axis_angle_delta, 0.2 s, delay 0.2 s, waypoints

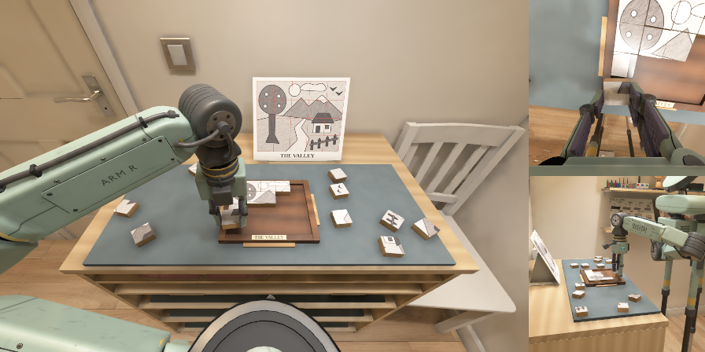R 501 76 79, 0 0 -100, 14 -99 0, 39. Base. Head 0 45. Camera 238 0 467, 71 0 -70, 0 -100 0

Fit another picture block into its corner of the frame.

position: -0.1 -0.7 -0.1; rotation: 0.00 0.00 -1.00 7.5; gripper: 2.9
base: 0.0 0.0 0.0
head: -0.8 1.0
